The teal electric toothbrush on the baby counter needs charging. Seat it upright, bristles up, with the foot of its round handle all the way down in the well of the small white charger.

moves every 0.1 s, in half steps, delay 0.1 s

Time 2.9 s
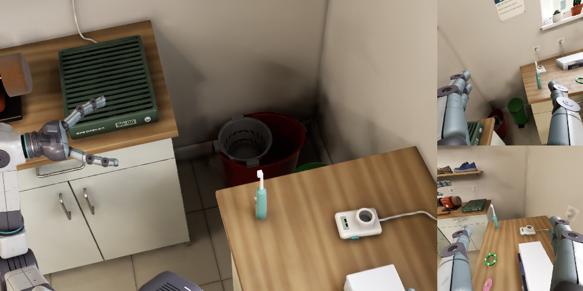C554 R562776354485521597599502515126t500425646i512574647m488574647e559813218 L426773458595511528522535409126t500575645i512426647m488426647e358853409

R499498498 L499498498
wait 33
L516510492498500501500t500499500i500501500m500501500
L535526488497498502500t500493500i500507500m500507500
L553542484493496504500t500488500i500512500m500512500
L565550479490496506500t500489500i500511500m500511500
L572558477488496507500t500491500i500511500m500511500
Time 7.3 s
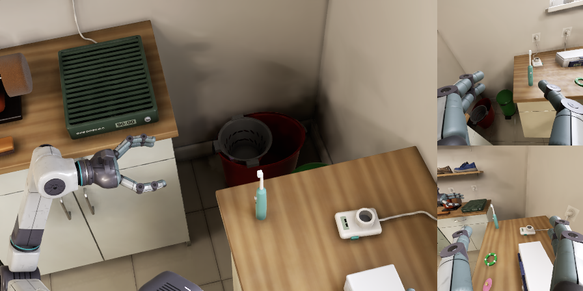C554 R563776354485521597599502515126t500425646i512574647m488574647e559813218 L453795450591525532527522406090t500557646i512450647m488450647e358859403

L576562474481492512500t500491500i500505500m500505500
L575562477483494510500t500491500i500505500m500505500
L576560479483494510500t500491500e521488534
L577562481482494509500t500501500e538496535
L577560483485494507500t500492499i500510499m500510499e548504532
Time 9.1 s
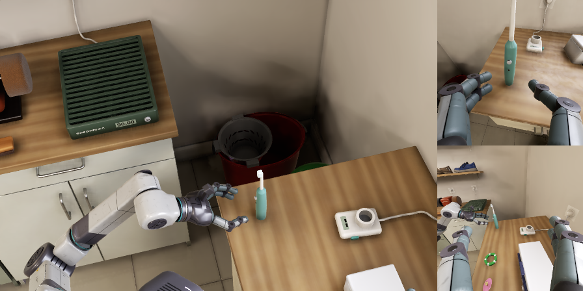C554 R563776354485521597599502515126t500425646i512574647m488574647e559813218 L499832442581549531536500407062t500540645i512461646m488461646e377860415

hold
hold
L497496499
hold
L507502503
L521512508
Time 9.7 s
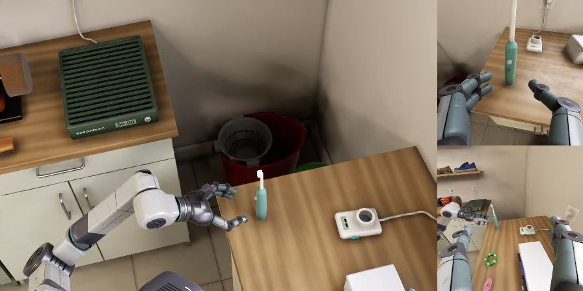C554 R563776354485521597599503515126t500425646i512574647m488574647e559813218 L499832442581549531536500407062t500540645i512461646m488461646e376860415

L533518512t500499500i500501500m500501500
L541522517t500494500i500505500m500505500
L540522515t500498500i500502500m500502500
L536520513t500495500i500505500m500505500
R496496498 L528516511t500495500i500505500m500505500
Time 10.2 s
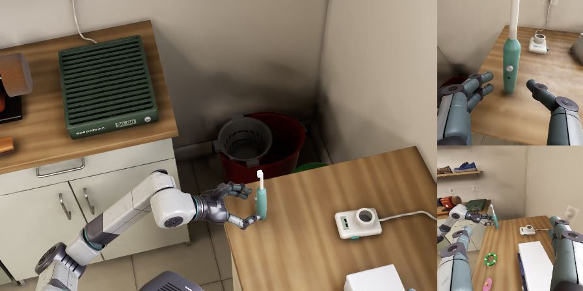C554 R563776354485521597599503515126t500425646i512574647m488574647e559813218 L509838446581549531536500407056t500537646i512464646m488464646e383862416

L521512508e524510497
L512506504t500495500i500505500m500505500
L504502502t500495499
Lt500498500i500502500m500502500
Lt500495499i500504499m500504499
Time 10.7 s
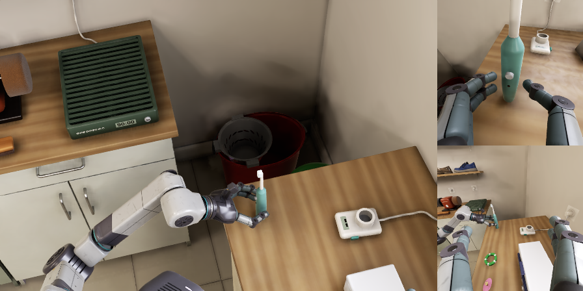C554 R563776354485521597599503515126t500425646i512574647m488574647e559813218 L514841447581549531536500407042t500530645i512470647m488470647e388863416

Lt500491498i500507499m500507499
Lt500496500i500504500m500504500
Lt500497501i500504501m500504501
Lt500498502i500503501m500503501
Lt500496500i500504500m500504500
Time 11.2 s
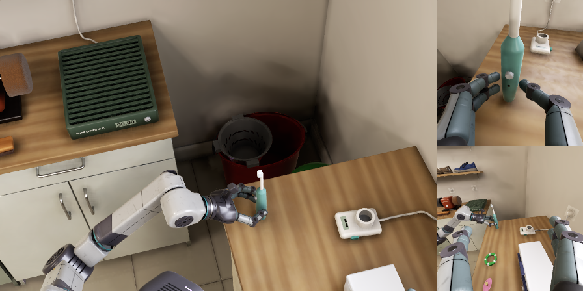C554 R563776354485521597599503515126t500425646i512574647m488574647e559813218 L513841447581549531536500407031t500524645i512476647m488476647e388863416

Lt500495500i500505500m500505500
Lt500495500i500505500m500505500
Lt500499500i500501500m500501500
Lt500492497i500506498m500506498
Lt500485494i500511496m500511496
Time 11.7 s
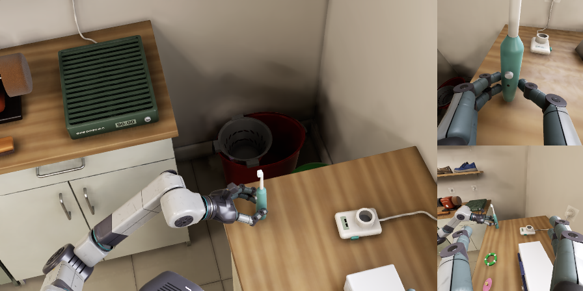C554 R563776354485521597599503515126t500425646i512574647m488574647e559813218 L513841447581549531536500407025t500521646i512479647m488479647e388863416

Lt500481492i500514495m500514495
hold
Li500515495m500514495
hold
hold
L506476499
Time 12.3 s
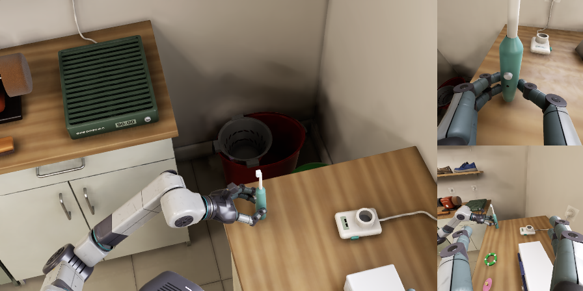C554 R563776354485521597599503515126t500425646i512574647m488574647e559813218 L513841447581549531536500407022t500519645i512480646m488480646e388863416

L517454497
L540438492
L562438490
L583440486e607474525
L594452484e611472516
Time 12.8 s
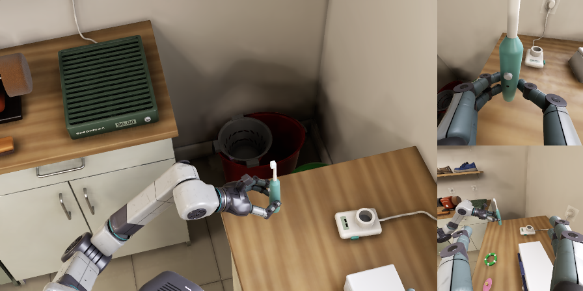C554 R563776354485521597599502515126t500425646i512574647m488574647e559813218 L524829446581549531536500407022t500519645i512480646m488480646e400859421

L603464484501500502500e608468508
L605472484e603466503
L605482484e596468495
L604490485500500500500e589470488
L602496486e583470482
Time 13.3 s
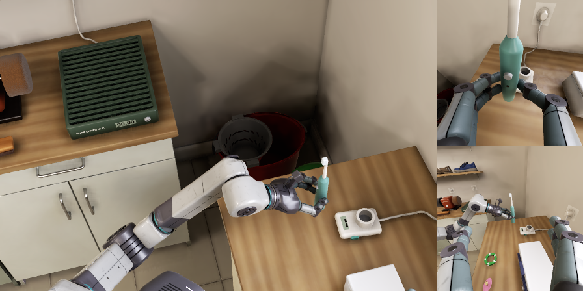C554 R563776354485521597599503515126t500425646i512574647m488574647e559813218 L553822442581550531536501407022t500519645i512480646m488480646e428850423

L597502485e576470479
L585512485e561470484
L568516489e540466496
L546520495e525476499
L529520498
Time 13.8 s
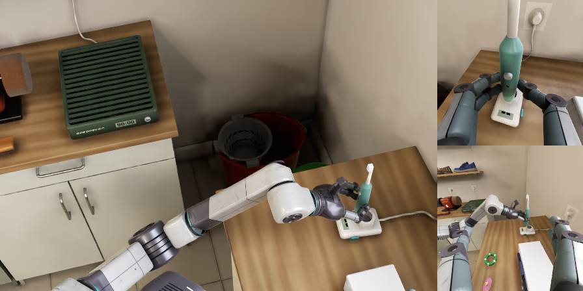C554 R563776354485521597599503515126t500425646i512574647m488574647e559813218 L577825439580551531536501407022t500519645i512480646m488480646e446842420

L513512499500500500500
hold
L497496499
hold
L497498499
L497500499
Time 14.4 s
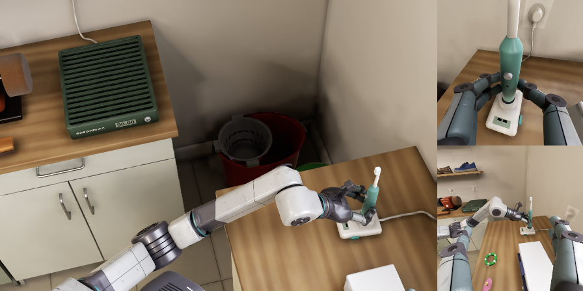C554 R563776354485521597599503515126t500425646i512574647m488574647e559813218 L580828439580551531536501407022t500519645i512480646m488480646e448840419

L497502499
L497504499
L497506499
L497508499
L497508499
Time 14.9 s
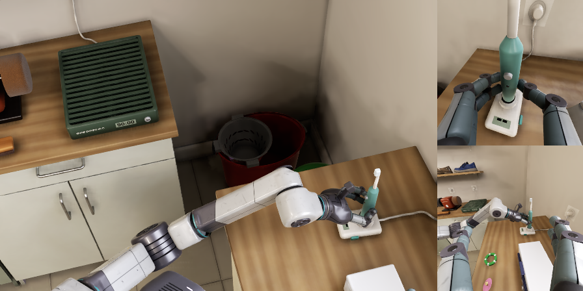C554 R563776354485521597599503515126t500425646i512574647m488574647e559813218 L580830439580551531536501407022t500519645i512480646m488480646e448841419

L497508499
L494506499
L494506499
L497506499
L497508499
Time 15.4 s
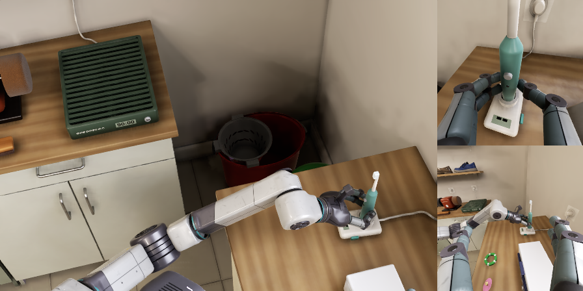C554 R563776354485521597599503515126t500425646i512574647m488574647e559813218 L580833439580551531536501407022t500519645i512480646m488480646e447843419

L497508499
L497506499
L497506499
L497508499
L497508499
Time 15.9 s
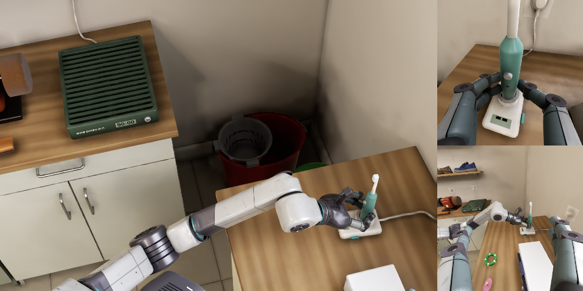C554 R563776354485521597599503515126t500425646i512574647m488574647e559813218 L580836439580550531536501407022t500519645i512480646m488480646e446844418

L497496499
hold
hold
hold
hold
hold
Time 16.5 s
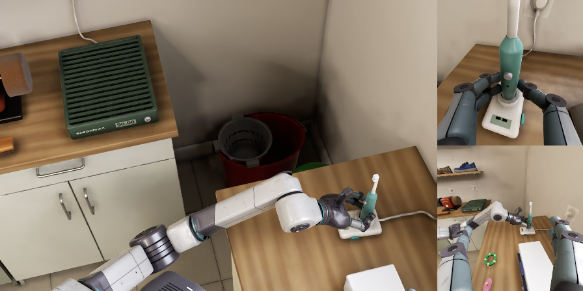C554 R563776354485521597599503515126t500425646i512574647m488574647e559813218 L580836439580551531536501407022t500519645i512480646m488480646e446844418

Lt500484494i500514495m500513496
Lt500493497i500506498m500506498
Lt500501500i500499500m500499500
Lt500501500
Lt500501500i500498500m500498500
Lt500502500i500498500m500498500
Lt500504500i500496500m500496500
Lt500508500i500494500m500493500
Lm500495500
hold
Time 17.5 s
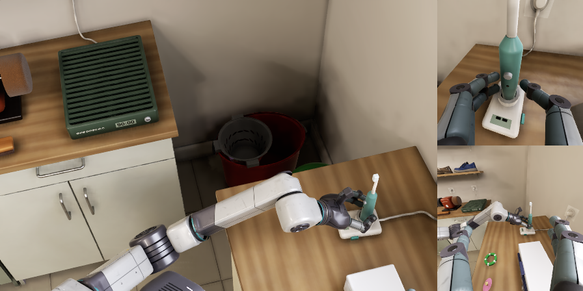C554 R563776354485521597599503515126t500425646i512574647m488574647e559813218 L580836439580551531536501407036t500527645i512473647m488473647e446844418

L494496499t500501500i500499500
L488490496t500506500i500495500m500494500
L476484491t500511500i500489500m500489500
L461472486t500516500i500484500m500484500
L451464481t500514500i500485500m500486500
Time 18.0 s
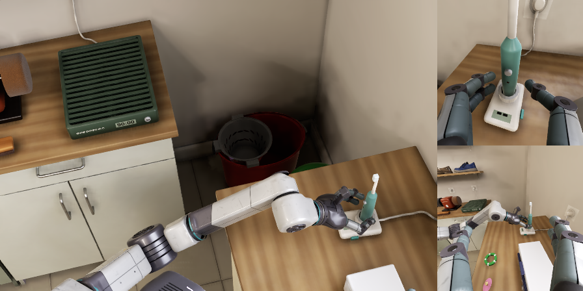C554 R563776354485521597599503515126t500425646i512574647m488574647e559813218 L577834438580551531536501407054t500536645i512465647m488465647e445844419

L441456477
L435452474
L436452476m500498500e477502512
L444456478
L453462482
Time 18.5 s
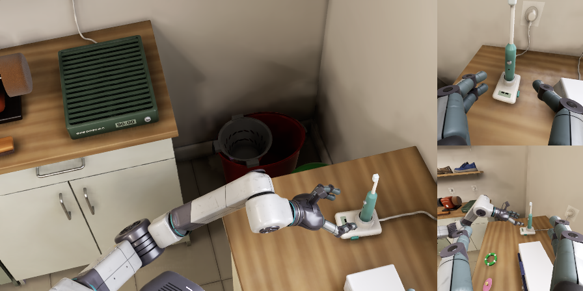C554 R563776354485521597599502515126t500425646i512574647m488574647e559813218 L562823431581550531536501407077t500548645i512453647m488454647e437845423

L461466486
L475478490
L488490496
hold
hold
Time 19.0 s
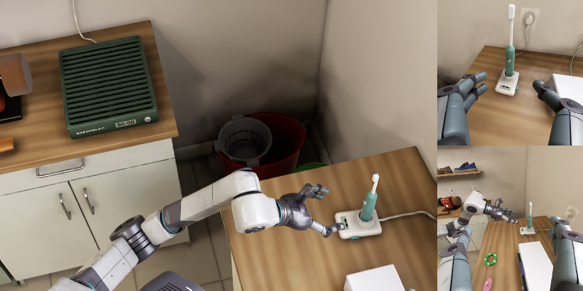C554 R563776354485521597599503515126t500425646i512574647m488574647e559813218 L555817429580551531536501407077t500548645i512453647m488453647e434844425

hold
hold
hold
hold
hold
hold
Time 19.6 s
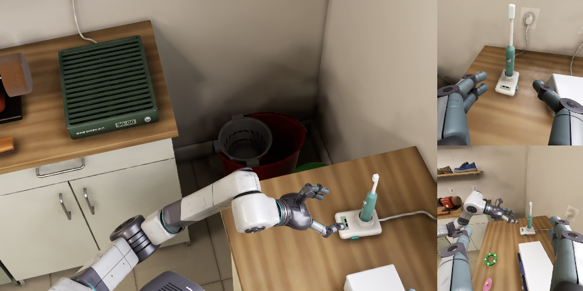C554 R563776354485521597599503515126t500425646i512574647m488574647e559813218 L555817429580551531536501407077t500548645i512453647m488453647e434844425

hold
hold
hold
hold
hold
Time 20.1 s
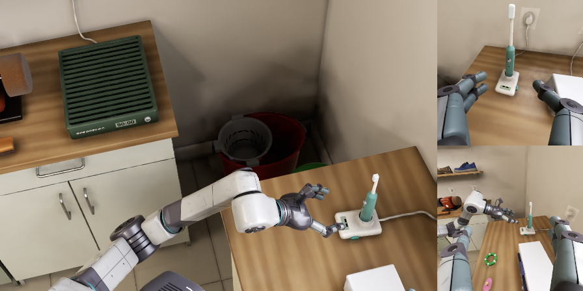C554 R563776354485521597599503515126t500425646i512574647m488574647e559813218 L555817429580551531536501407077t500548645i512453647m488453647e434844425

done
